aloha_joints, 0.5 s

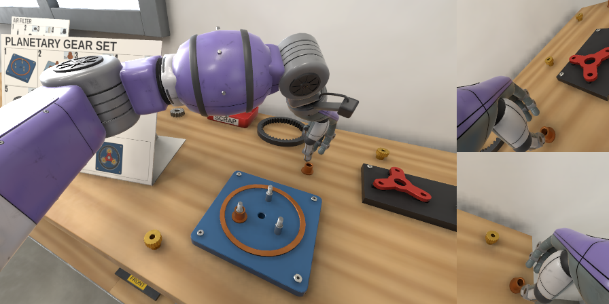R joints 125 42 -75 40 67 -65 19, 724 -454 58, -1 0 -100, 93 -37 -1, 28, tips 15 25 125, 24 68 126, 6 68 125, -10 40 66. L joints 129 30 -86 93 68 -68 45, 623 31 58, 0 0 -100, -93 36 0, 28, tips 15 -25 124, 24 -68 125, 6 -68 125, -10 -40 66. Torso joints 278. Base. Head 26 36. Camera 202 38 335, 72 35 -59, 44 -90 0
[2.249, 0.531, -1.499, 1.622, 1.183, -1.188, 0.790, 0.29, 0.015, -0.025, 0.124, 0.024, -0.068, 0.125, 0.006, -0.068, 0.125, -0.010, -0.040, 0.066, 2.188, 0.742, -1.306, 0.695, 1.162, -1.128, 0.339, 0.29, 0.015, 0.025, 0.125, 0.024, 0.068, 0.126, 0.006, 0.068, 0.125, -0.010, 0.040, 0.066, 0.278, 0.000, 0.000, 0.000, 0.452, 0.637]

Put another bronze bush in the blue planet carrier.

[2.220, 0.537, -1.508, 1.637, 1.152, -1.171, 0.807, 0.29, 0.015, -0.026, 0.124, 0.024, -0.068, 0.125, 0.006, -0.068, 0.125, -0.010, -0.040, 0.066, 2.188, 0.744, -1.306, 0.703, 1.160, -1.128, 0.345, 0.30, 0.015, 0.025, 0.125, 0.024, 0.068, 0.126, 0.006, 0.068, 0.125, -0.010, 0.040, 0.066, 0.278, 0.000, 0.000, 0.000, 0.452, 0.637]
